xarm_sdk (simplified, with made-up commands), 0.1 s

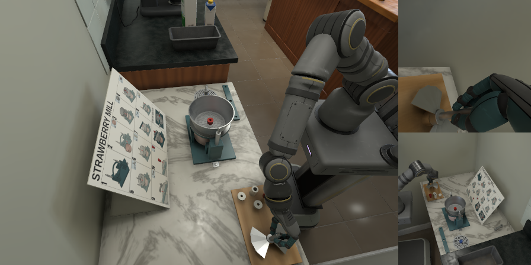R 338 368 80, 18 23 -96, -57 82 9, 3, tips 13 30 104, 21 44 105, 4 47 105. Base. Camera 566 455 666, -2 -60 -80, -100 0 3
arm.set_servo_cartesian([337.7, 367.9, 79.9, 174.8, 16.1, -146.8])
arm.set_gripper_position(36)
arm.move_thumb(12.8, 29.8, 103.9)
arm.move_index(20.5, 44.4, 105.3)
arm.move_middle(4.5, 47.2, 105.1)
base.move(0.0, 0.0, 0.0)

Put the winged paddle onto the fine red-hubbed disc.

arm.set_servo_cartesian([337.2, 367.9, 102.2, 174.8, 16.1, -146.8])
arm.set_gripper_position(0)
arm.move_thumb(14.5, 41.7, 99.7)
arm.move_index(18.4, 36.8, 102.6)
arm.move_middle(4.4, 40.5, 102.1)
base.move(-0.1, 0.0, 0.0)
